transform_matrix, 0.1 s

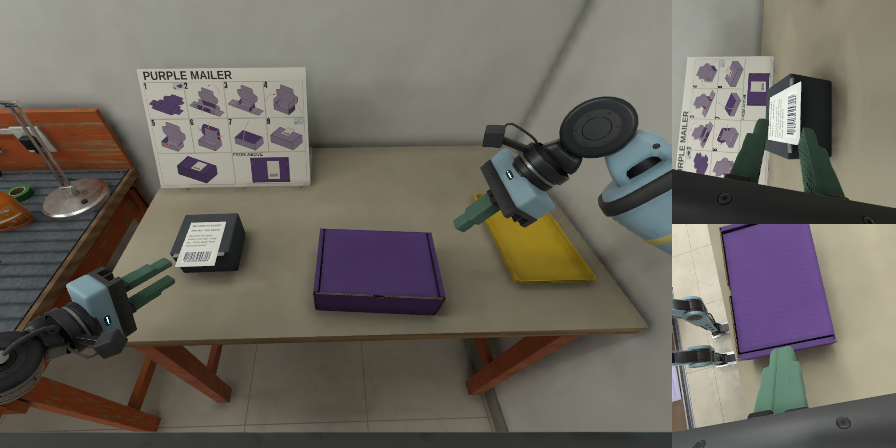R 500 -217 183, 1 50 -87, 100 -3 -1, 0. L 443 303 112, 83 -44 -34, -30 15 -94, 30. Base. Head 0 49. Camera 171 0 553, 66 0 -75, 0 -100 0
right matrix: 0.031 0.999 0.007 0.500 0.867 -0.031 0.498 -0.217 0.498 -0.010 -0.867 0.183; gripper: 0.000
left matrix: -0.468 -0.299 0.831 0.443 -0.884 0.152 -0.443 0.303 0.007 -0.942 -0.336 0.112; gripper: 0.030
base: 0.000 0.000 0.000
head: 0.000 0.849

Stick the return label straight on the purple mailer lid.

right matrix: 0.031 0.999 0.008 0.499 0.867 -0.031 0.498 -0.217 0.498 -0.009 -0.867 0.183
left matrix: -0.464 -0.217 0.859 0.455 -0.886 0.108 -0.451 0.297 0.005 -0.970 -0.242 0.092
